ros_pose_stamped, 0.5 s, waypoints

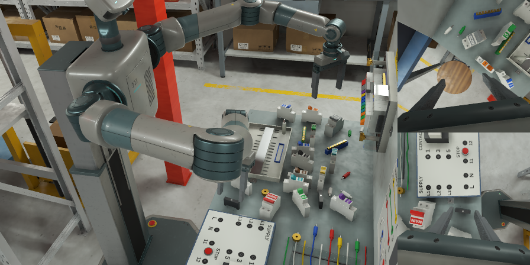R 433 -145 61, -6 -19 -98, -97 26 1, 65. L 731 435 112, 0 0 -100, -77 -64 0, 114. Base. Camera 624 -988 977, -25 76 -61, 97 24 -9
right_pose: {position: {x: 0.4329, y: -0.1447, z: 0.0605}, orientation: {x: 0.606, y: -0.789, z: 0.058, w: 0.081}}
right_gripper: {position: 0.0646}
left_pose: {position: {x: 0.7310, y: 0.4349, z: 0.1120}, orientation: {x: 0.906, y: -0.424, z: 0.000, w: 0.000}}
left_gripper: {position: 0.1139}
base: {forward: 0.0000, left: 0.0000, turn_left: 0.000}

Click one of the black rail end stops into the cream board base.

right_pose: {position: {x: 0.4313, y: -0.1486, z: 0.0573}, orientation: {x: 0.609, y: -0.793, z: -0.001, w: 0.005}}
left_pose: {position: {x: 0.7312, y: 0.4350, z: 0.1117}, orientation: {x: 0.904, y: -0.428, z: 0.000, w: 0.000}}
base: {forward: -0.0001, left: -0.0006, turn_left: 0.000}
